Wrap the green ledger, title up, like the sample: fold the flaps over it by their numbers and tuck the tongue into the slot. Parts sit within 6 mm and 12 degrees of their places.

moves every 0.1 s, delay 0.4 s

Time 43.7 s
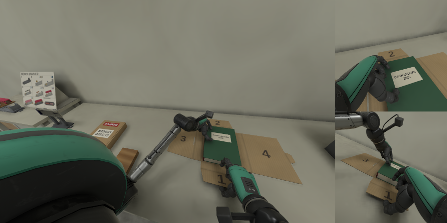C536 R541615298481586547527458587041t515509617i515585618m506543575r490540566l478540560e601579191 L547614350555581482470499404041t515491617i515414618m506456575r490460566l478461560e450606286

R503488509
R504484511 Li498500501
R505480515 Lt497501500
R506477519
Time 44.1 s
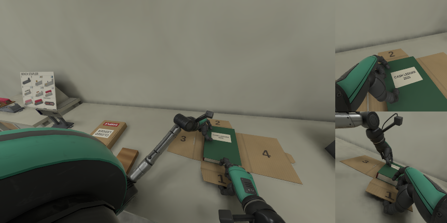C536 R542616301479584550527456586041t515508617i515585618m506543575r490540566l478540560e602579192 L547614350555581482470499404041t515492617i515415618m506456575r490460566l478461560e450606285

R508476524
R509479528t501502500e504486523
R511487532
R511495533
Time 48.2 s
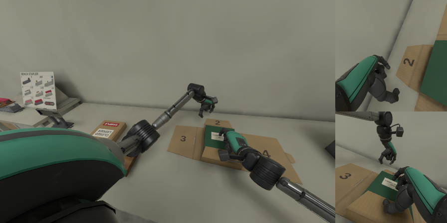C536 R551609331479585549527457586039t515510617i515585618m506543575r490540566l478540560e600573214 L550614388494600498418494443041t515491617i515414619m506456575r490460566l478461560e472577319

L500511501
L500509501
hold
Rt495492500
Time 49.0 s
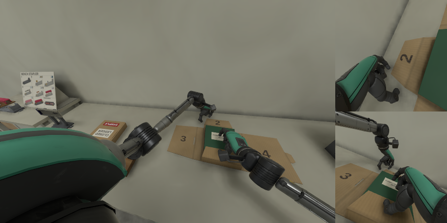C536 R551609332479584549527457586039t515510616i515585618m506543575r490540566l478540560e600574215 L551622389495600499418496443041t515491617i514415618m506456575r490460566l478461560e473579318

L498502490
R502508501t495491500 L497502488
L497501490
Rt496491500 L499500494i501501500
L500499498i501503500
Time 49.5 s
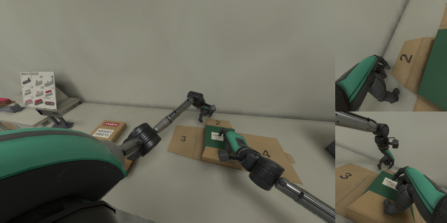C536 R551609332479585549527457586040t514510614i515585618m506543575r490540566l478540560e600574214 L550622387496600500418496443042t515491617i514414618m506456575r490460566l478461560e471581317

L501496499i502505500
L501493499499500500500i502506500
L501489499
L501487498i502507499
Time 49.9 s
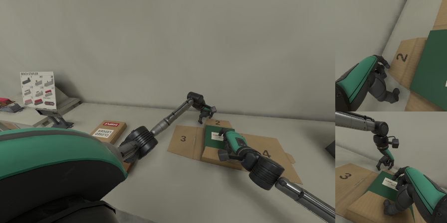C536 R551609332479585549527457586041t514509614i515585618m506543575r490540566l478540560e600574214 L549621384495600499418495443043t515491617i514410619m506456575r490460566l478461560e469582317

L500486496i502508499
L499486494
L499488493i502508500
L498489491
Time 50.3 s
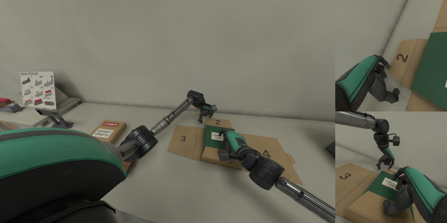C536 R551609332479585549527457586041t515508614i515585618m506543575r490540566l478540560e600574214 L549618384495600499418495442043t515491617i515411619m506456575r490460566l478461560e469581317

L498491490i502509500
L498493490i502510500
L499497492
Li503512499
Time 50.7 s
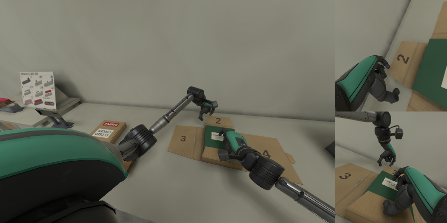C536 R551609332479585549527457586041t515508614i515585618m506543575r490540566l478540560e600574214 L549613383495600499419495442043t515491617i515412618m506456575r490460566l478461560e468581318

hold
Li503511499
hold
hold
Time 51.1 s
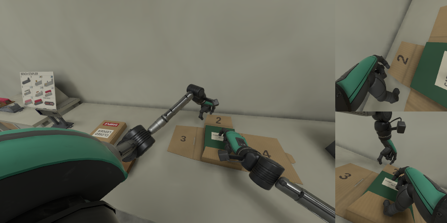C536 R551609332479585549527457586041t515508614i515585618m506543575r490540566l478540560e600574214 L548609380495600499419496442042t515491617i514412618m506456575r490460566l478461560e466582317

L501501504i501508500
L503499511
L506510518i500505500
L510525521499500499500i499494501
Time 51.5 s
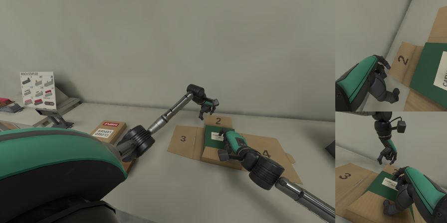C536 R551609332479585549527457586041t515509614i515585618m506543575r490540566l478540560e600574214 L548609380495600499418496442041t515491617i516416618m506456575r490460566l478461560e466582317

L507532515i498492501
L503526505
L499515496500500500500
L498507491
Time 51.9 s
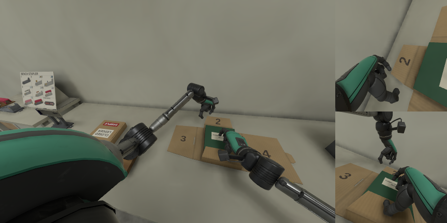C536 R551609332479585549527457586041t515509614i515585618m506543575r490540566l478540560e600574214 L550612385495600498418495443037t515491617i517423618m506456575r490460566l478461560e471579319

L498499491
L498496492
L498491493499500499500
L497488492498500499500
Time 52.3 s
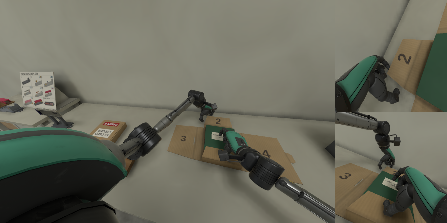C536 R551609332479585549527457586041t515509614i515585618m506543575r490540566l478540560e600574214 L551621386496600497418495443041t515492617i515415619m506456575r490460566l478461560e471580317

L497483490497500498500
L496480487495500497500
L494478483493500496500i501500499
L492477479492500495500
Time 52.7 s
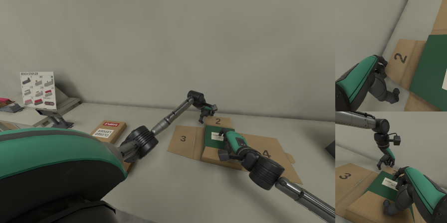C536 R551609332479585549527457586041t515509614i515585618m506543575r490540566l478540560e600574214 L550618382496600497418495443041t515492617i515414619m506456575r490460566l478461560e468582317

L491481474492500495500i501501499
L490488471491500495500i500502500
L491496471491500495500
L491502473492500495500
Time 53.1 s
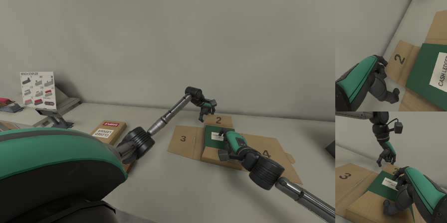C536 R551609332479585549527457586041t515509614i515585618m506543575r490540566l478540560e600574214 L548610376501599490418495443042t515491617i515414618m506456575r490460566l478461560e464584316

L492507477493500496500
L494509482493500496500i501503500
L496510486494500496500
L496510488494500497500
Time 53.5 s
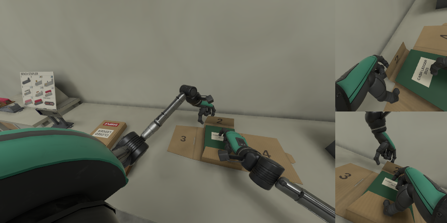C536 R551609332479585549527457586041t515509614i515585618m506543575r490540566l478540560e600574214 L544605364509597479418495443042t515491617i515413618m506456575r490460566l478461560e457589312

L497511490495500498500i500501501
L498511492496500498500
L499510493497500499500
L499510495
